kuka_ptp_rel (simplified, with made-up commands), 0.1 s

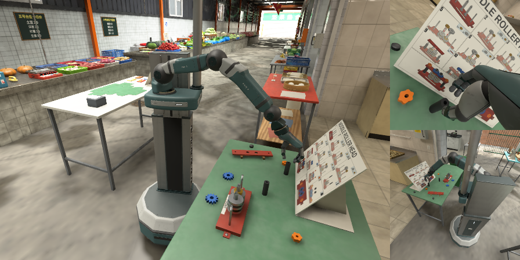R joints -67 67 64 12 0, 331 678 94, -1 -1 -100, 39 92 -1, 32, tips 15 23 125, 24 70 125, 6 70 125. Torso joints 729. Base. Camera 1241 354 652, -89 -13 -44, -15 99 1

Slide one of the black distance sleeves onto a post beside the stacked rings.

PTP_REL {A1 -0.06, A2 0.73, A3 -0.31, A4 -0.42, A5 0.05}
GRIP(32.6)
